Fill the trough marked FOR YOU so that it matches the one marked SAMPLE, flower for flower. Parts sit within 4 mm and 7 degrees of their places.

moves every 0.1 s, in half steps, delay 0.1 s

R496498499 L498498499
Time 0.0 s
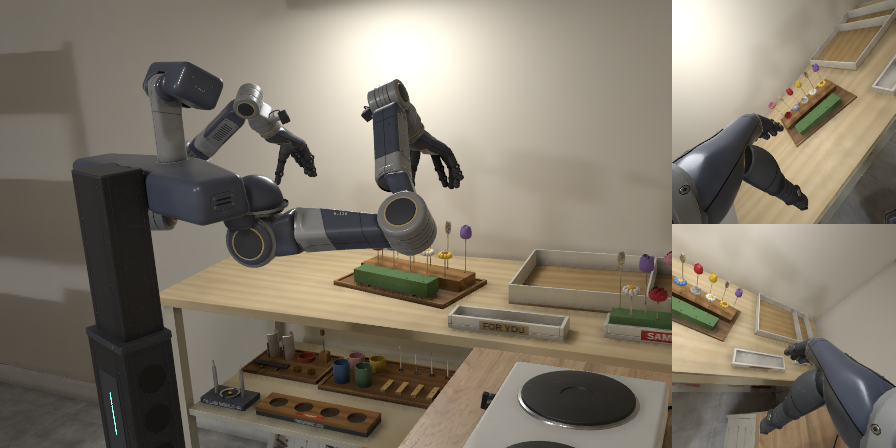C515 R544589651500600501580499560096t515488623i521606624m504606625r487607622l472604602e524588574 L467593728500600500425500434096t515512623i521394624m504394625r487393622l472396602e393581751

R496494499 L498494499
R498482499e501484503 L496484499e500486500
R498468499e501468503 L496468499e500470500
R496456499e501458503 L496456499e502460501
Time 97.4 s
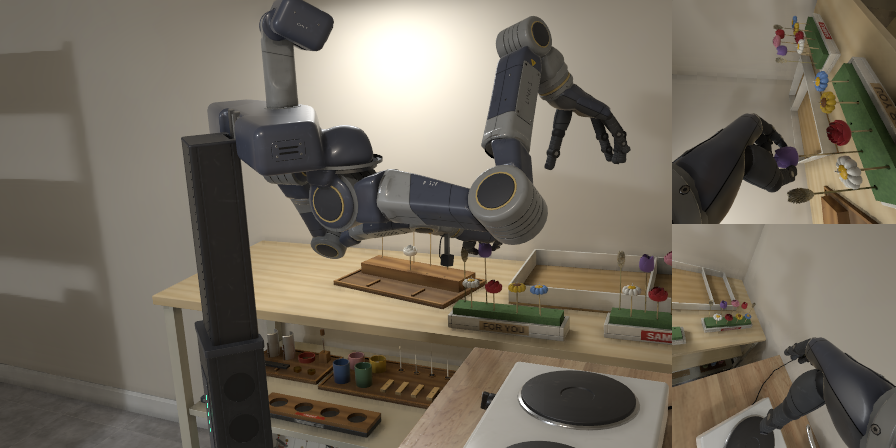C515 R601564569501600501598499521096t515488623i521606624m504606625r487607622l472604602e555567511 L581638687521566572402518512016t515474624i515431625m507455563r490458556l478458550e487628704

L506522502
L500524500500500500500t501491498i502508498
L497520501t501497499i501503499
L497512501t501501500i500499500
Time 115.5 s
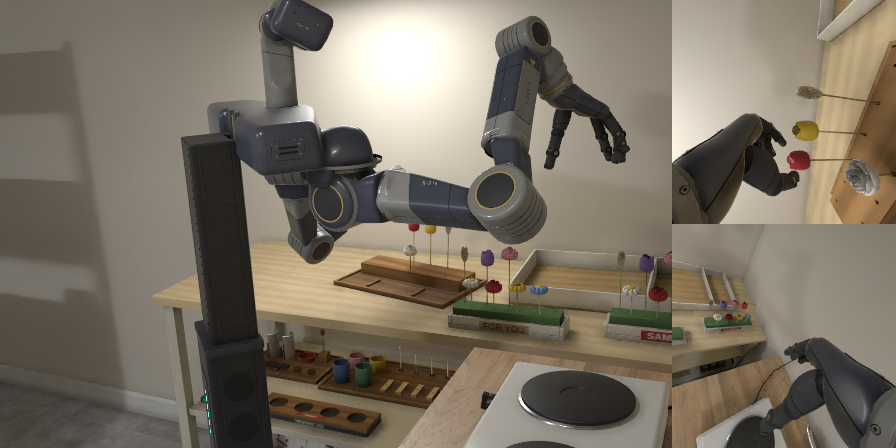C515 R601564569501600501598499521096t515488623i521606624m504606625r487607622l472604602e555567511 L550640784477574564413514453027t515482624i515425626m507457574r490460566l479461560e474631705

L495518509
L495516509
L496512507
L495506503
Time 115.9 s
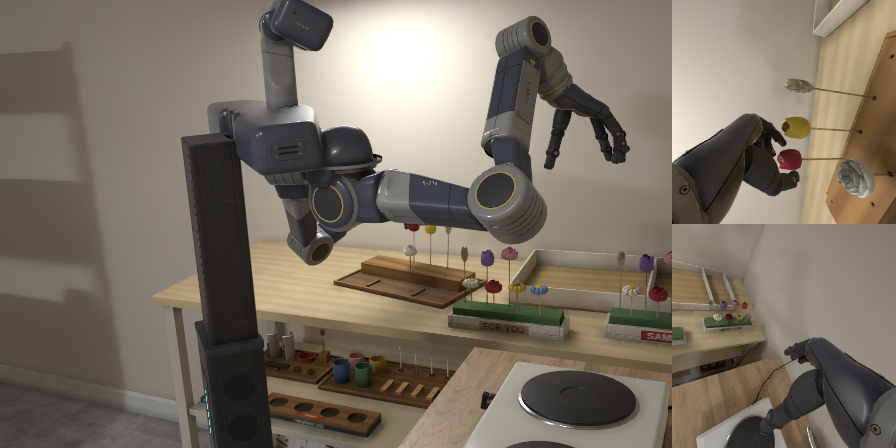C515 R601564569501600501598499521096t515488623i521606624m504606625r487607622l472604602e555567511 L549645786477574564413514453027t515482624i515425626m507457574r490460566l479461560e473631704

hold
L498498499
Lt500496500i500505500
Lt500495500
L498500499t500495500i500505500
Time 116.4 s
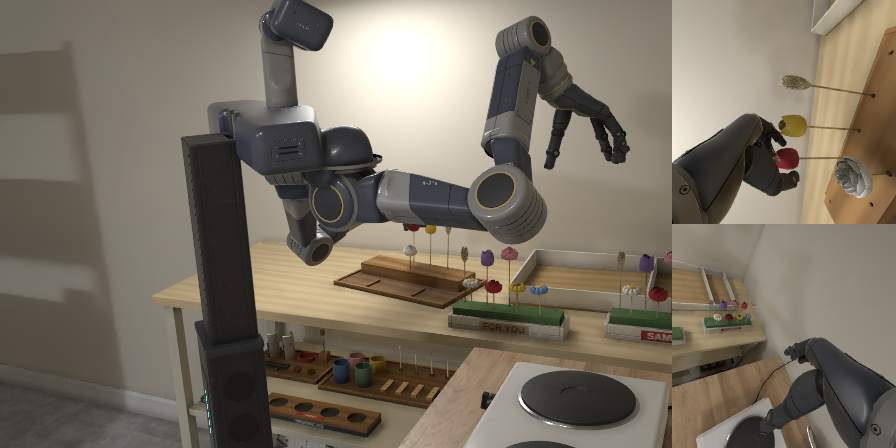C515 R601564569501600501598499521096t515488623i521606624m504606625r487607622l472604602e555567511 L549646787477574564413514453026t515482624i515425626m507457574r490460566l479461560e473631704

Lt500496500i500506500
Lt500496500
Lt500501500i500501500
Lt500496499i500505499l500500499
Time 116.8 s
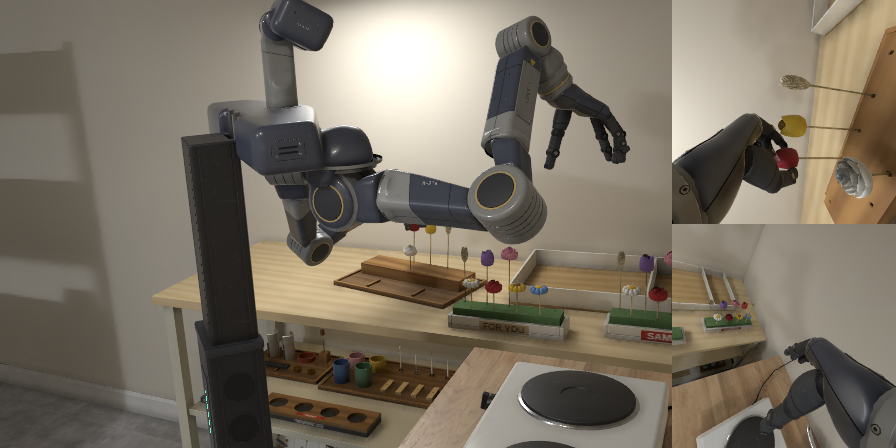C515 R601564569501600501598499521096t515488623i521606624m504606625r487607622l472604602e555567511 L549646787477574564413514453018t515477625i515431626m507457574r490460566l479461560e473631704

Lt501491498i501509498m500500497r500500497l500500497
Lt501488497i501511497l501500497
Lm500500497r500500497
Lt501488498i502512497m500500497r500500497l501499497
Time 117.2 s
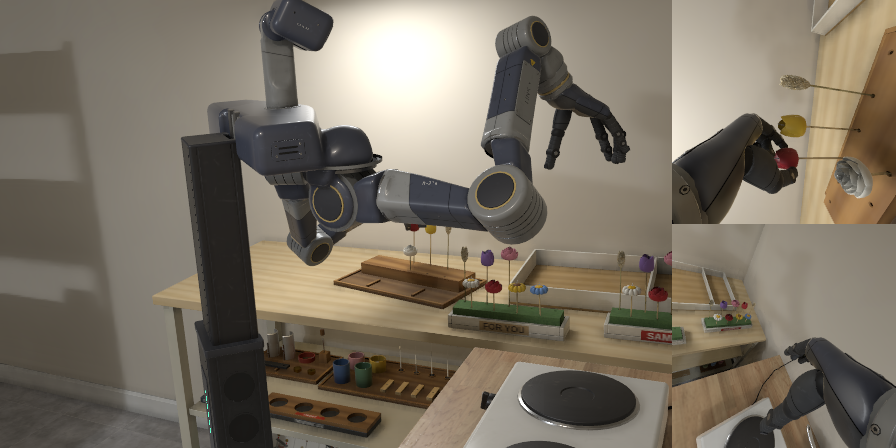C515 R601564569501600501598499521096t515488623i521606624m504606625r487607622l472604602e555567511 L549646787477574564413514453017t515476624i515432625m507457571r490460563l479461557e473631704

Lm500500497
Lm500500497r500500497
Lm500500497r500500497l500500498
hold
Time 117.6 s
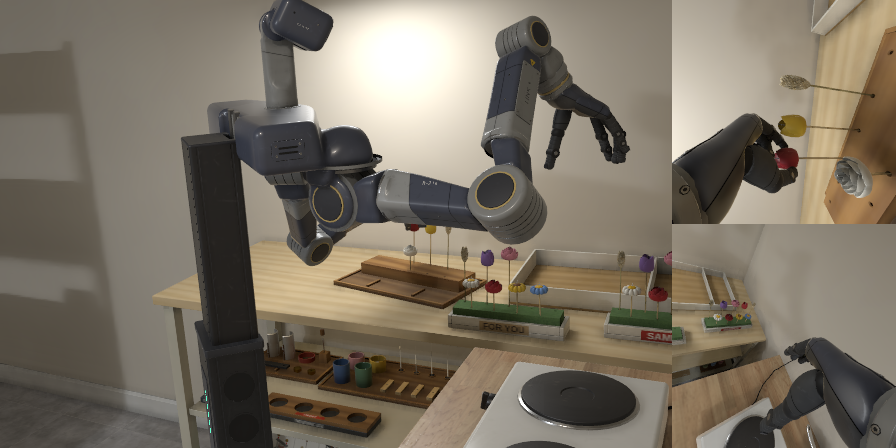C515 R601564569501600501598499521096t515488623i521606624m504606625r487607622l472604602e555567511 L549646787477574564413514453017t515476624i516432625m507456568r490460560l479460554e473631704

Lt501488497m500500497r500499497l500500498
hold
hold
L499498497m500499498r499499499l500499499
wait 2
Lm500499499r500498499l500499499
hold
L494494498503500499500
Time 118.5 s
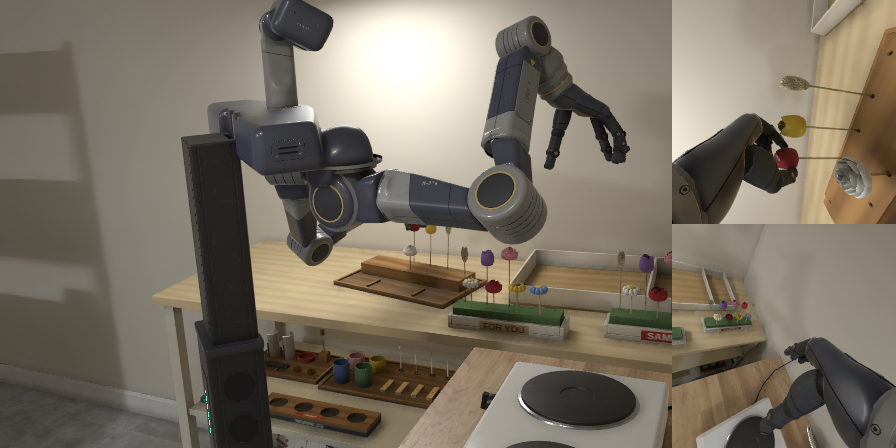C515 R601564569501600501598499521096t515488623i521606624m504606625r487607622l472604602e555567511 L549646787477574564413514453017t515476624i516432625m507455563r490458556l478459551e473631704

L489482496504500493500
L489468494502500492500
L493454496501500496500
L496442499501500498500e501482523
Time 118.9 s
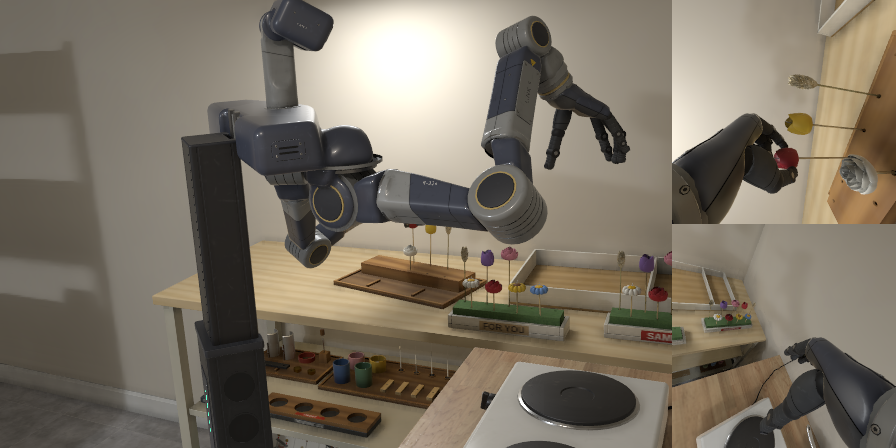C515 R601564569501600501598499521096t515488623i521606624m504606625r487607622l472604602e555567511 L547643786480573565414518453017t515476624i516432625m507455562r490457556l478458551e472632703

L498434499
L498422499
L498408499
L489412490
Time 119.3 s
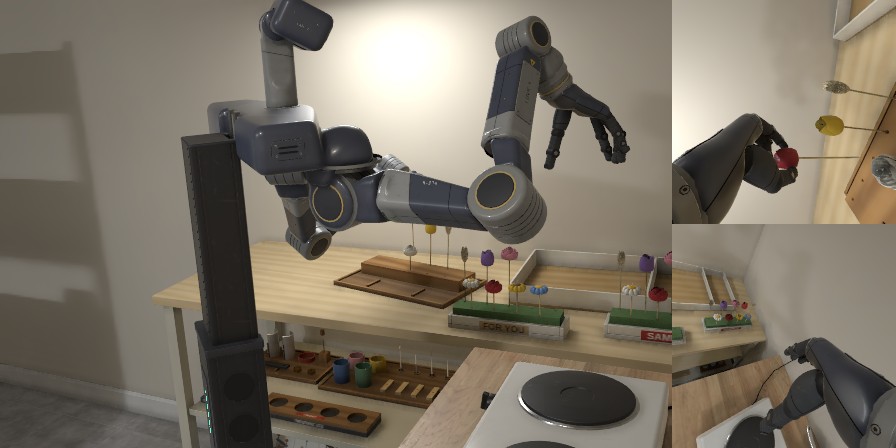C515 R601564569501600501598499521096t515488623i521606624m504606625r487607622l472604602e555567511 L547628786480573565414519453017t515476624i516432625m507455562r490457556l478458551e473628708

L474432471
L470458450
L483482429500504500500e488516486
L510496417500508500500e499516483
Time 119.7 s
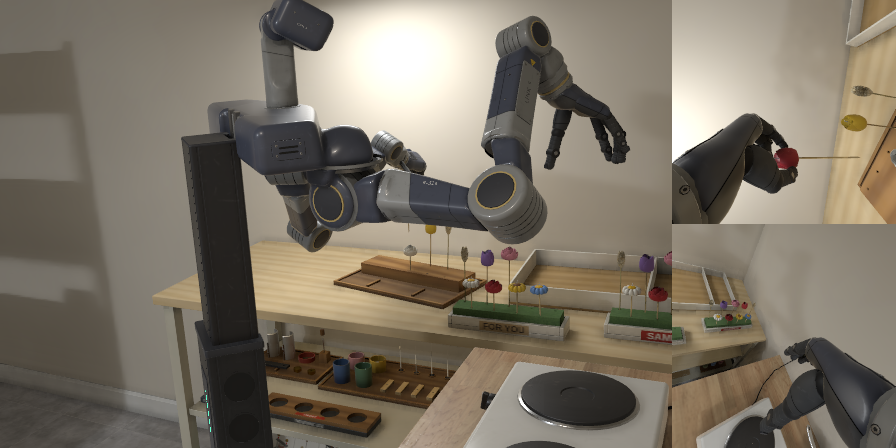C515 R601564569501600501598499521096t515488623i521606624m504606625r487607622l472604602e555567511 L543613780481573565414519453017t515476624i516432625m507455562r490457556l478458551e473625711

L546500410500510500500e521508488
L571502405499512502500
L574502406499512502500
L572500406500512500500
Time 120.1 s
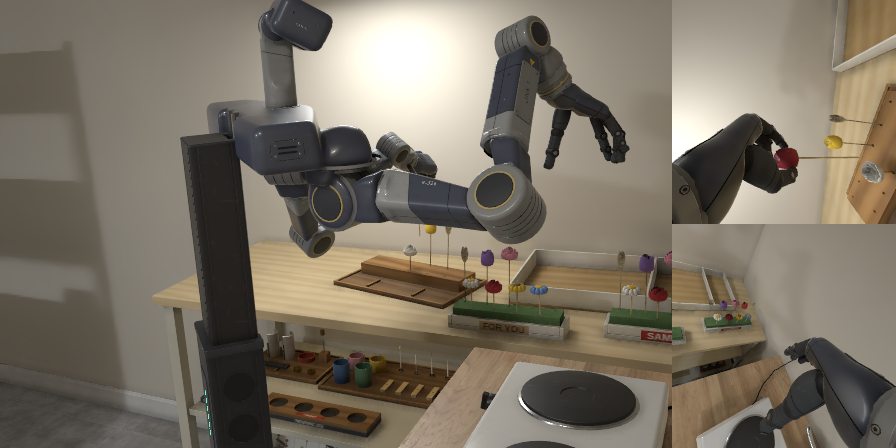C515 R601564569501600501598499521096t515488623i521606624m504606625r487607622l472604602e555567511 L552613761486573567410519460017t515476624i516432625m507455562r490457556l478458551e476627708

L571498405498512499500
L570498407498514499500e553484498
L572498408500514500500e554482496
L572500408500514500500e560482490
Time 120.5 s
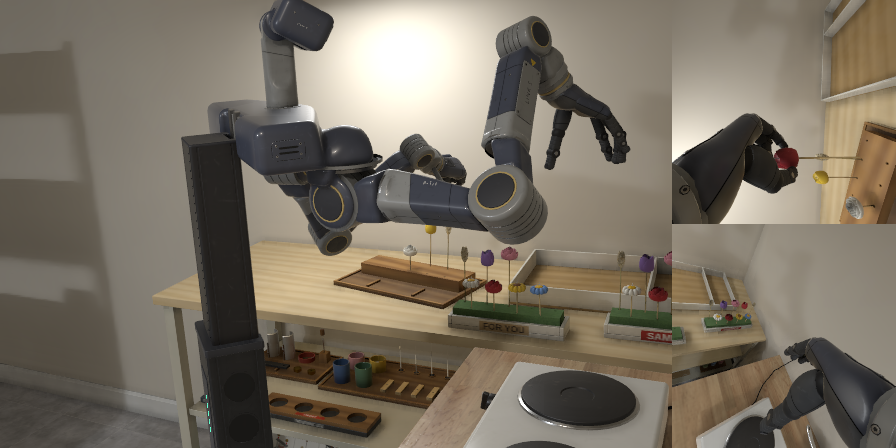C515 R601564569501600501598499521096t515488623i521606624m504606625r487607622l472604602e555567511 L569613740492573567407519469017t515476624i516432625m507455562r490457556l478458551e487626707

L574500408500514500500e561480486
L572500408500514500500e562478482
L572498408500514500500
L571498410499512497500t502488497i501511497
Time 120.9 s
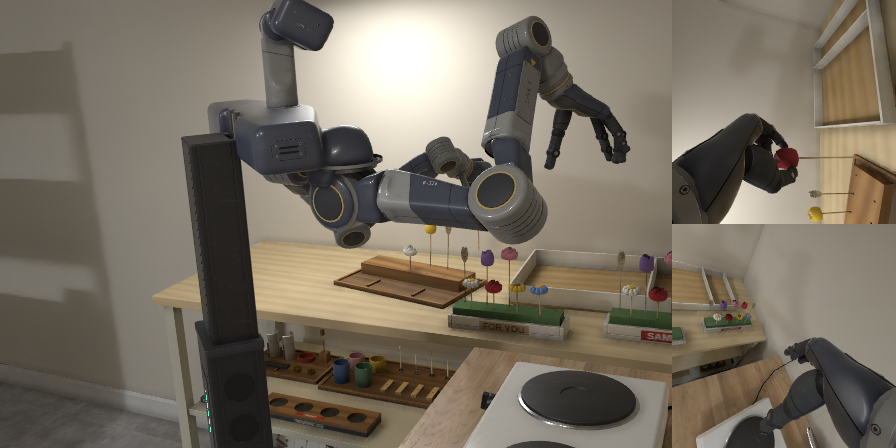C515 R601564569501600501598499521096t515488623i521606624m504606625r487607622l472604602e555567511 L586613719499573568404518479017t515476624i516432625m507455562r490457556l478458551e501621704

L569498409499512497500
L567500408500514500500
L567502410500514500500
L550518415499512497500e539482464
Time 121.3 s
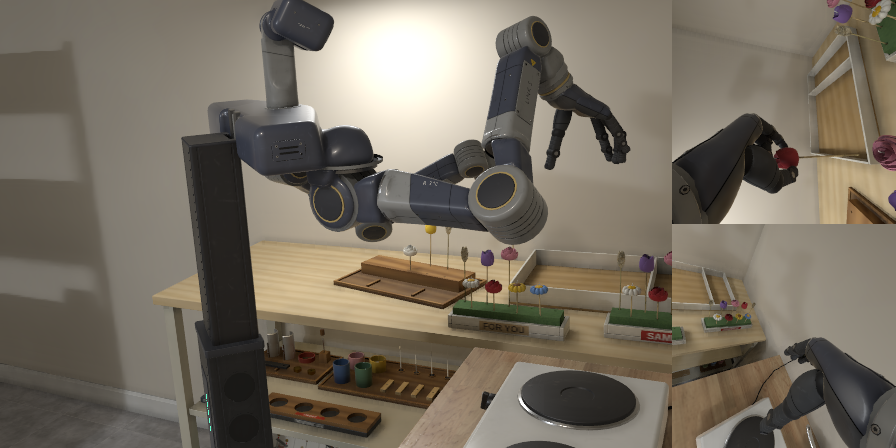C515 R601564569501600501598499521096t515488623i521606624m504606625r487607622l472604602e555567511 L603613698506573568402518489017t516476624i515432625m507455562r490457556l478458551e515616696

L525544424499508497500
L500564435500506500500
L482576446
L477570461
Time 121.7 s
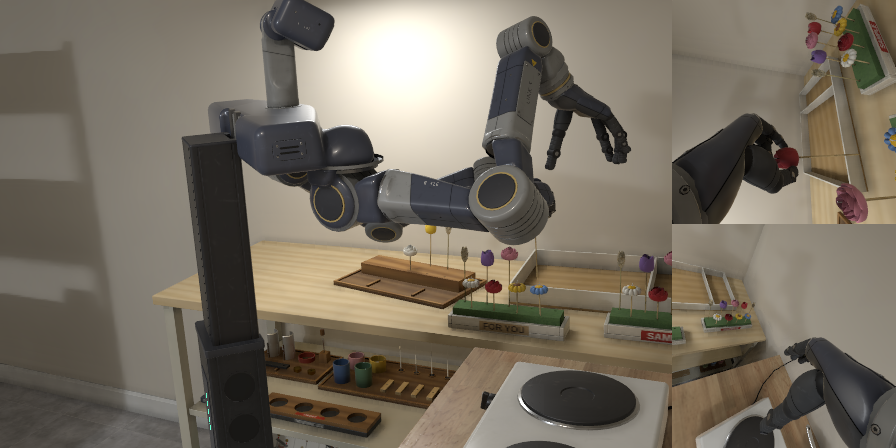C515 R601564569501600501598499521096t515488623i521606624m504606625r487607622l472604602e555567511 L610622681510573567402518495017t517476624i515432625m507455562r490457556l478458551e520616688

L481550473
L488528484
L494512494t499488497i501512497
hold
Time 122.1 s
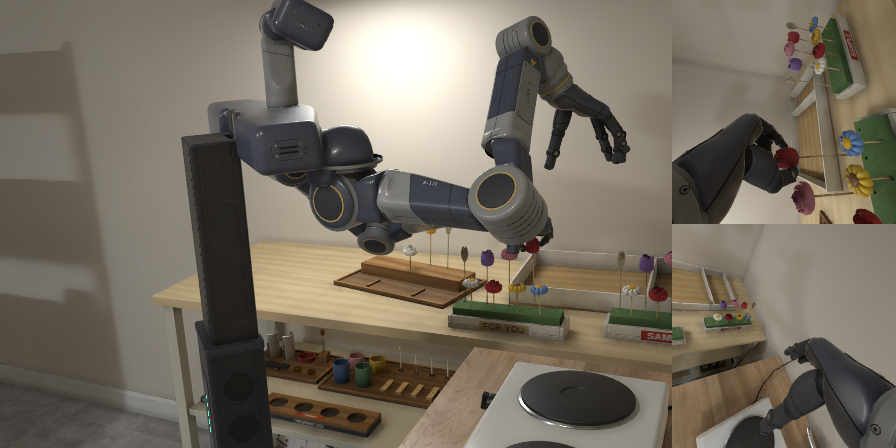C515 R601564569501600501598499521096t515488623i521606624m504606625r487607622l472604602e555567511 L607634674511573567402518495017t517476624i515432625m507455562r490457556l478458551e516622684

hold
hold
hold
hold
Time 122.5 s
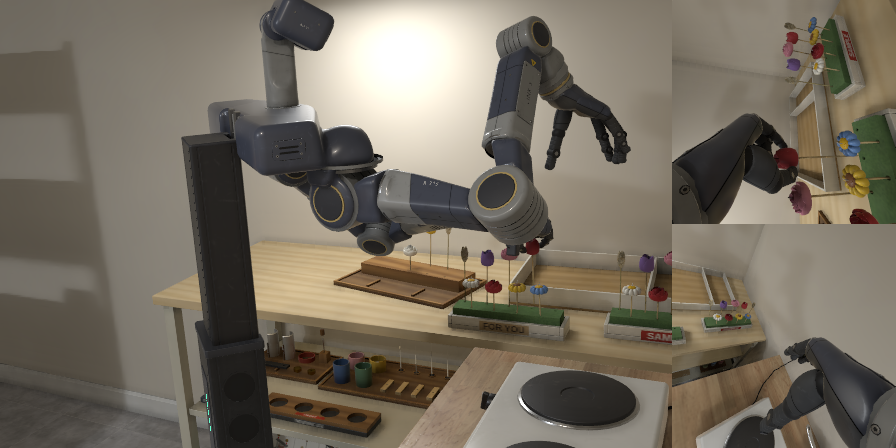C515 R601564569501600501598499521096t515488623i521606624m504606625r487607622l472604602e555567511 L607634673511573567402518495017t515476624i515432625m507455562r490457556l478458551e516622684

L496496505
hold
hold
hold
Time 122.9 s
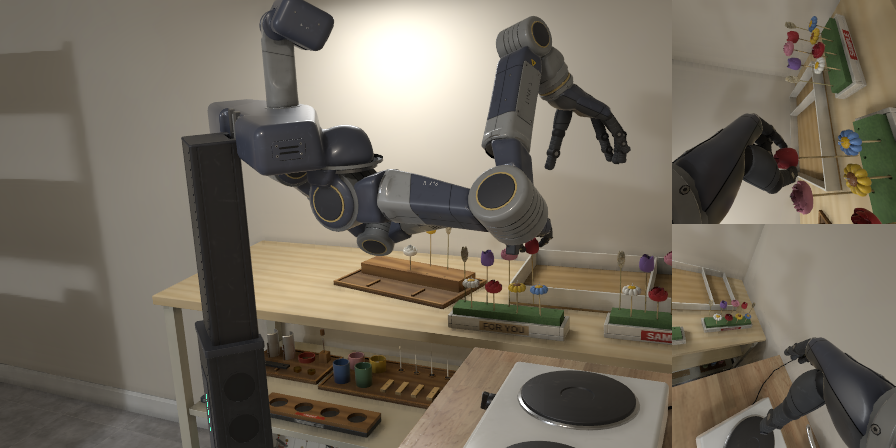C515 R601564569501600501598499521096t515488623i521606624m504606625r487607622l472604602e555567511 L607634674510573567402518495017t515476624i515432625m507455562r490457556l478458551e516622685

L492508499
L490514499
L492516499
L496514501
L497510501
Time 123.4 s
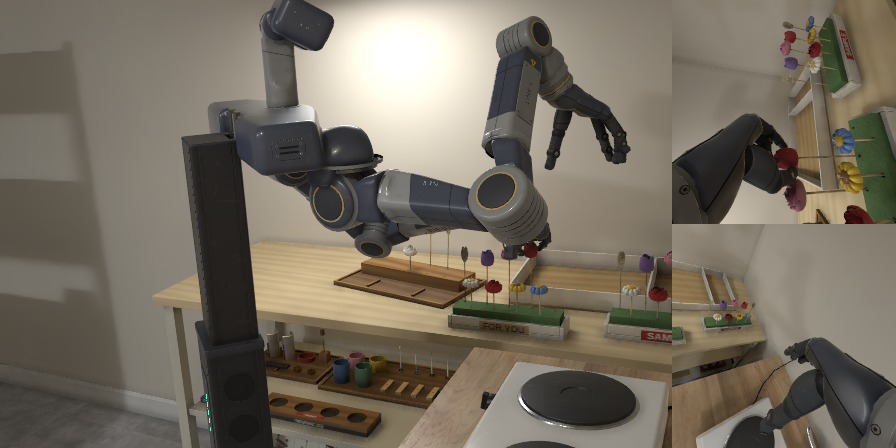C515 R601564569501600501598499521096t515488623i521606624m504606625r487607622l472604602e555567511 L606637674511573567402518495017t515476624i515432625m507455562r490457556l478458551e514624684

hold
hold
L496498501
L497500501
L505508504499500502500
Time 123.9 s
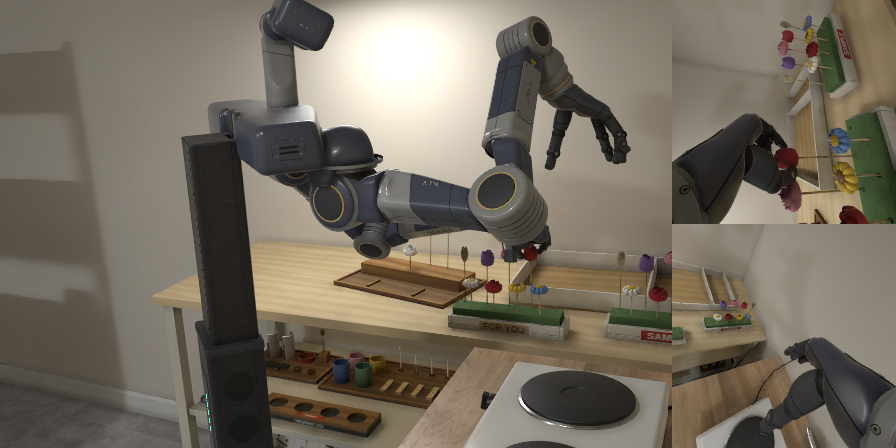C515 R601564569501600501598499521096t515488623i521606624m504606625r487607622l472604602e555567511 L606638674511573567402518495017t515476624i515432625m507455562r490457556l478458551e514624684

L511516504
L508520502501500503500
L499522502t500491498i502509498e502498501
L497518501t501497500i501503500
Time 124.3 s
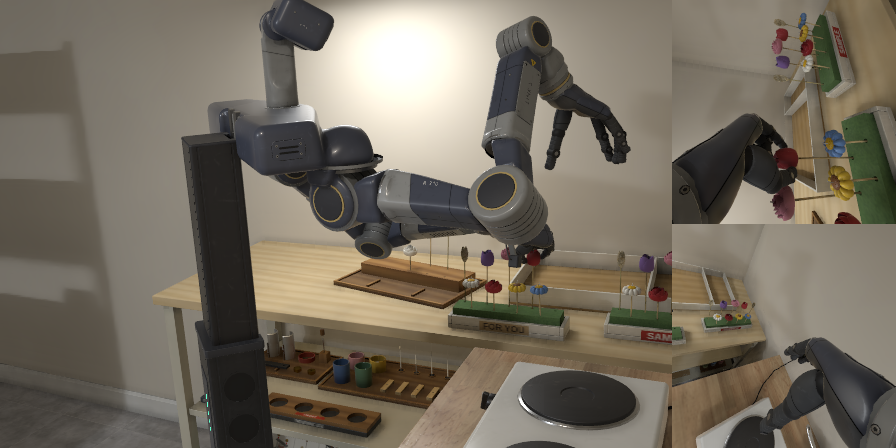C515 R601564569501600501598499521096t515488623i521606624m504606625r487607622l472604602e555567511 L608642674509573567401516495017t515476624i515432625m507455562r490457556l478458551e515624683

L497512503t501501500i500499500
Lt500502500i499498500
Lt500503500i499497500
L497502501t501504500i500496500
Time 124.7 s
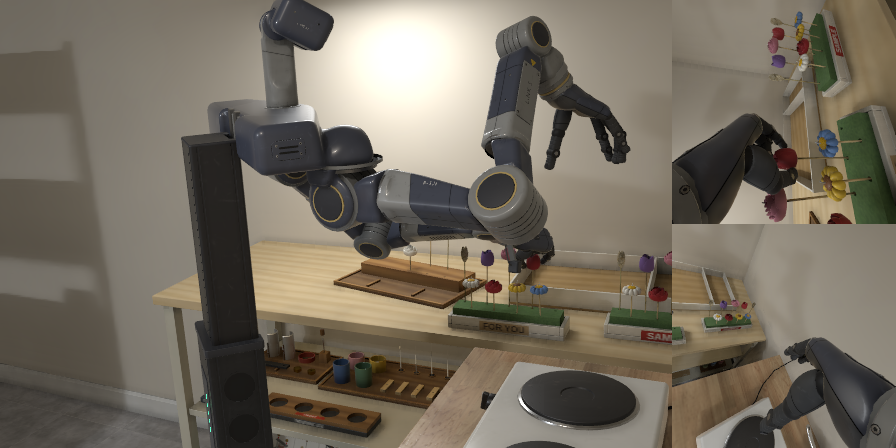C515 R601564569501600501598499521096t515488623i521606624m504606625r487607622l472604602e555567511 L607644674509573568401516495020t515478624i515430625m507455562r490457556l478458551e514624684

L497500501t500504500i500495500m500501505r500502504l500502504
Lm500502507l500501503
Lm500501508r500502507l501502506
L496494499m500500506r500500504l501500503
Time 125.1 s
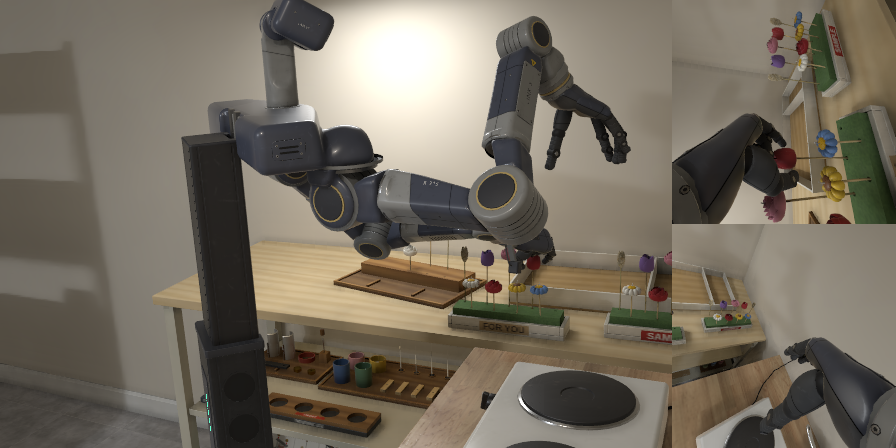C515 R601564569501600501598499521096t515488623i521606624m504606625r487607622l472604602e555567511 L608645674509573567401516495026t515482624i514425626m507456568r490459559l478460554e514624684

L495478488m500500505r500500504l500500503
L495460477t500495500i500505500r500501504l500501503
L493448477i500506500r500501503
L488444484500498500500i500506500
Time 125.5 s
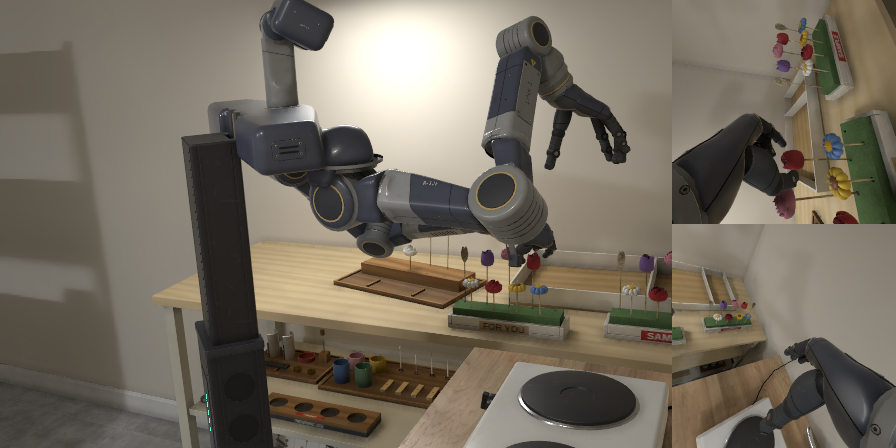C515 R601564569501600501598499521096t515488623i521606624m504606625r487607622l472604602e555567511 L607639670509573567401516495023t515480624i514427626m507457574r490460565l478461558e516623683

L479456525501494503500t500496500
L469468570503492503500t500498500i501504499
L461474601503492503500t500494499i501508498m499500498r500500498l501499499e467506550
L457476612503490503500t500501500i500501500m499500500r500500501l501500500e462504553
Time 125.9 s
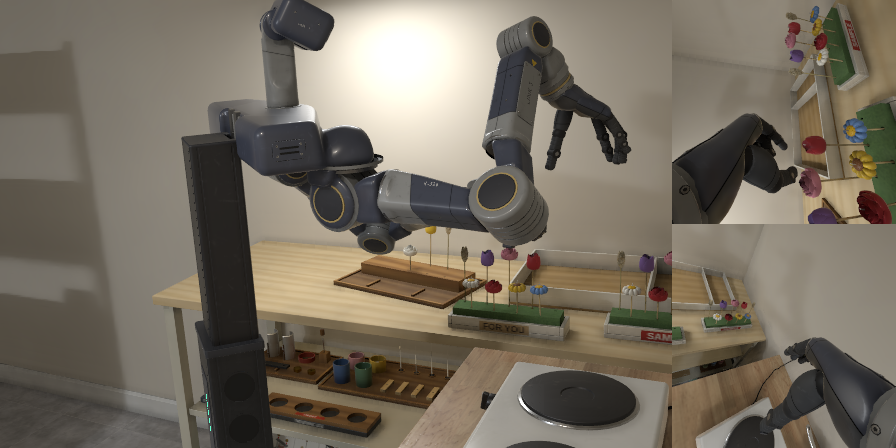C515 R601564569501600501598499521096t515488623i521606624m504606625r487607622l472604602e555567511 L602630679505572569401515492016t515476624i515433625m507457574r490460566l478461559e516621685

L459482615505488504500t500497500i500503500r500500499e460506546
L459488613505490504500t500501501i500496501r500500501l500500501e455508540
L457494612505490504500m500500501e452510537
L457498614505488504500e454508533
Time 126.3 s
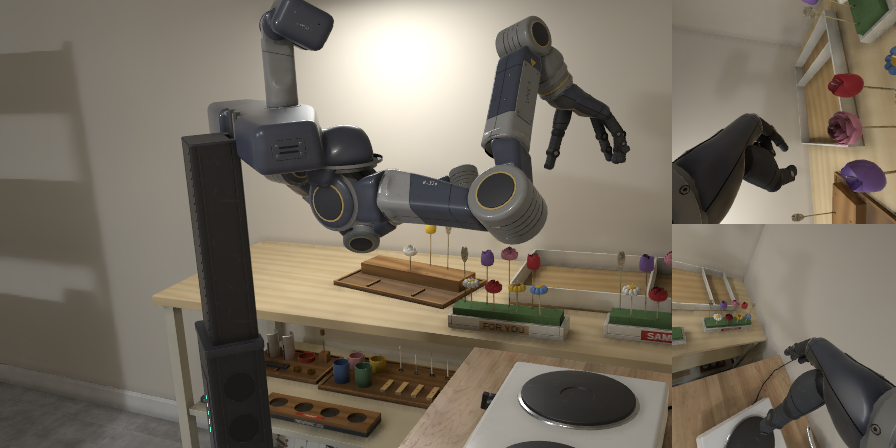C515 R601564569501600501598499521096t515488623i521606624m504606625r487607622l472604602e555567511 L593626705498570571402513484014t515474624i516434625m506457574r490460566l479461559e506623696

L459500615505488504500e455506530
L458500617505490504500e457504528
L458500617505490504500e460502527
L457500614505490504500e463498524
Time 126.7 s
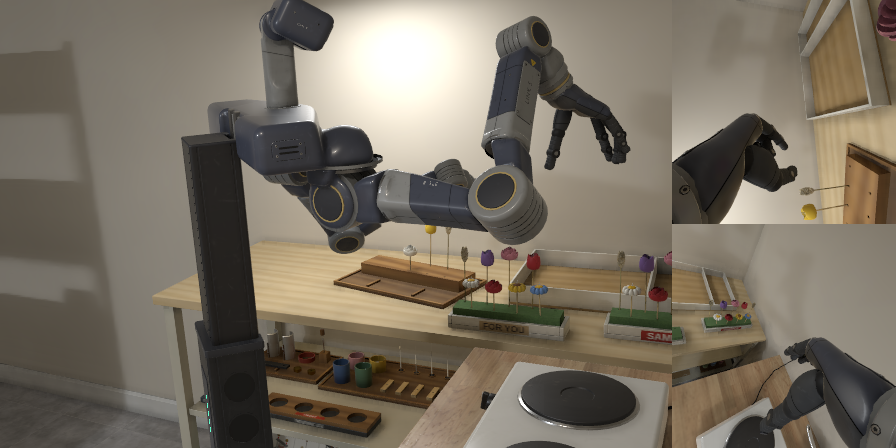C515 R601564569501600501598499521096t515488623i521606624m504606625r487607622l472604602e555567511 L584626731489567573403510477015t515475625i516432625m506457574r490460566l479461560e496625703

L458502610506490502500e465496522
L462510605504490501500
L470528587504494501500
L477546564502496501500
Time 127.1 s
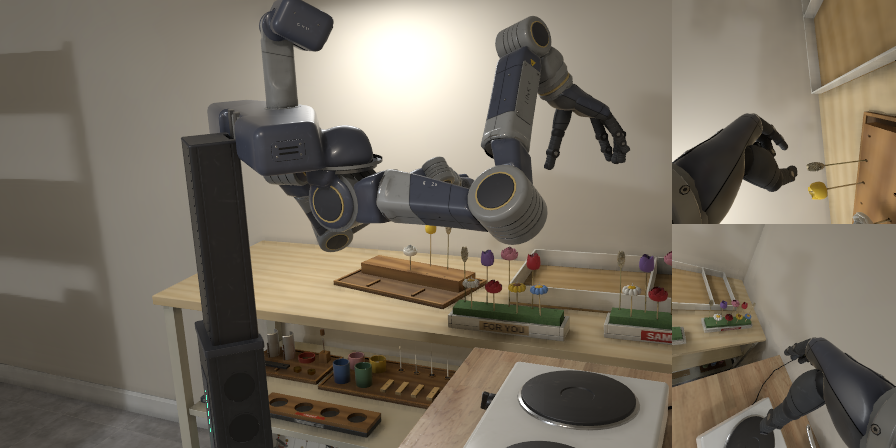C515 R601564569501600501598499521096t515488623i521606624m504606625r487607622l472604602e555567511 L575628755482565574405509469015t515475625i516432625m506457574r490460566l479461560e487625708

L485548539
L491538522
L494520506502500501500
L496504499
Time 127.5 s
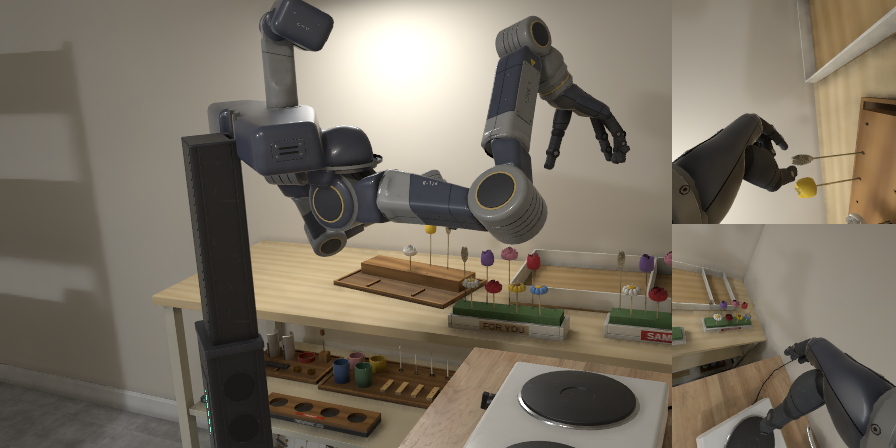C515 R601564569501600501598499521096t515488623i521606624m504606625r487607622l472604602e555567511 L572638763481564574406509468015t515475625i516432625m506457574r490460566l479461560e483627707

hold
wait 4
L499500497
hold
hold
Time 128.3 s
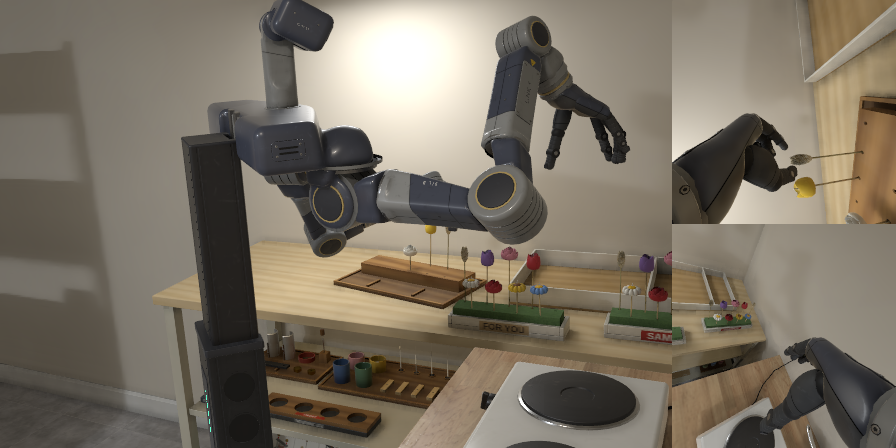C515 R601564569501600501598499521096t515488623i521606624m504606625r487607622l472604602e555567511 L572638763481564575406509468015t515475625i516432625m506457574r490460566l479461560e483627707

L498498499
hold
L497504503
L496512511
L494518517
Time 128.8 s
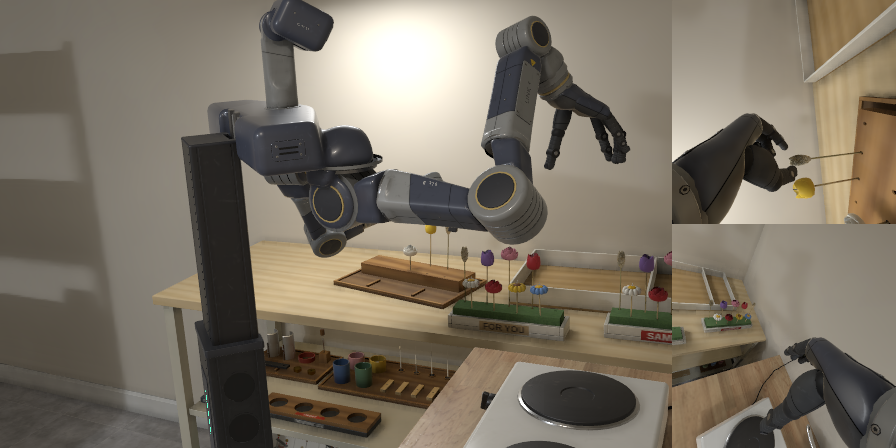C515 R601564569501600501598499521096t515488623i521606624m504606625r487607622l472604602e555567511 L572639764481564575406509468015t515475625i516432625m506457574r490460566l479461560e483627707

L493518517
L492516512
L494512511
L496508507
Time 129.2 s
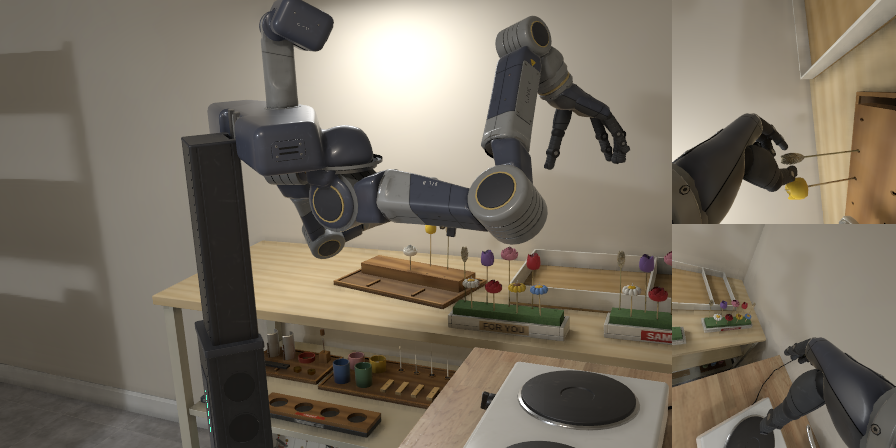C515 R601564569501600501598499521096t515488623i521606624m504606625r487607622l472604602e555567511 L572643767481564575406509468015t515475625i516432625m506457574r490460566l479461560e482628706

L497504503
hold
hold
Lt500494500i499504500
L498498499
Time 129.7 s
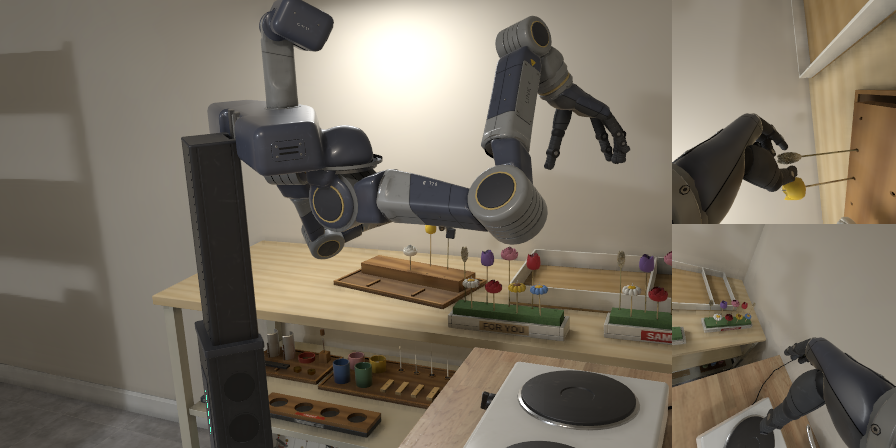C515 R601564569501600501598499521096t515488623i521606624m504606625r487607622l472604602e555567511 L571644768481564575406509468015t515475625i516432625m506457574r490460566l479461560e481628706

Lt500494500i500505500
Lt500494500i501505500
Lt500495500i501505500
Lt500500499i500505500
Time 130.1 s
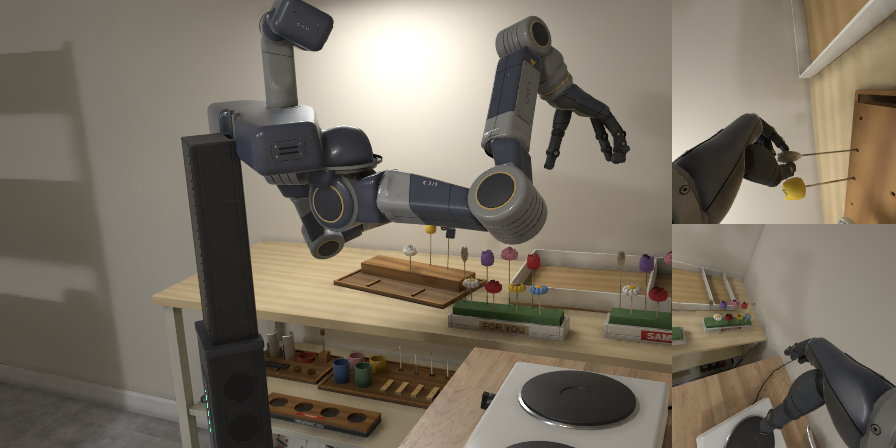C515 R601564569501600501598499521096t515488623i521606624m504606625r487607622l472604602e555567511 L571644768481564575406509468006t515468625i516438626m506457574r490460566l479461560e481628706

Lt500496499i500503499
Lt501491498i501506498m500500499r500500499l500500499
Lt501486496i501509496m500500497r500500497l500500497
Lt501486496i501511497l501500497
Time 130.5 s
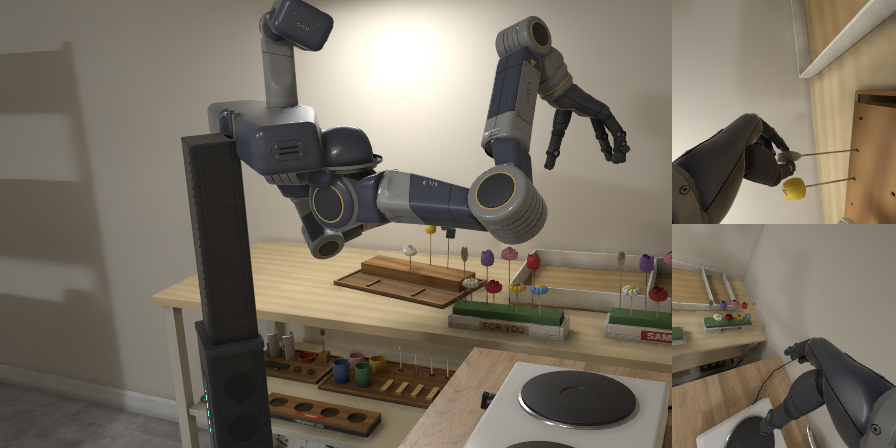C515 R601564569501600501598499521096t515488623i521606624m504606625r487607622l472604602e555567511 L571644768481564575406509468004t515467625i516439625m506457574r490460566l479461559e481628706

Lm500500497r500500497
Li502511496m500500497r500500497l501499497
Lm500500497
Li502511496m500500497r500500497
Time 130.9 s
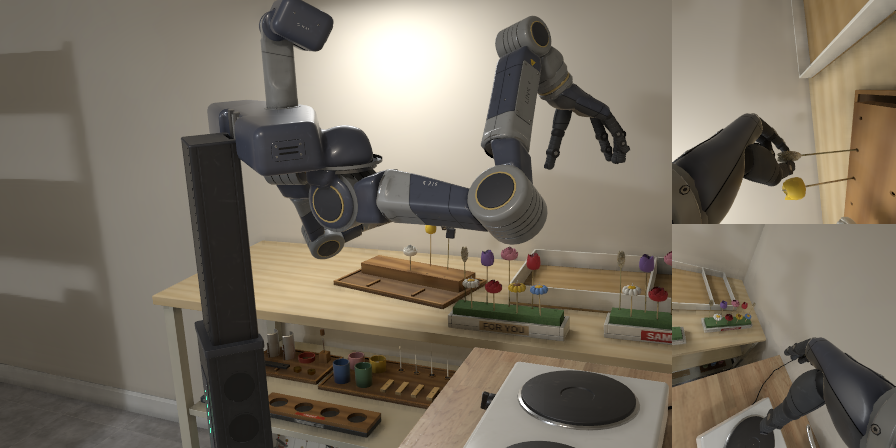C515 R601564569501600501598499521096t515488623i521606624m504606625r487607622l472604602e555567511 L571644768481564575406509468003t515466625i516440625m506456570r490460562l479460555e481628706

Lm500500497r500500497l500500498
hold
Lm500500497r500499497l500500498
hold
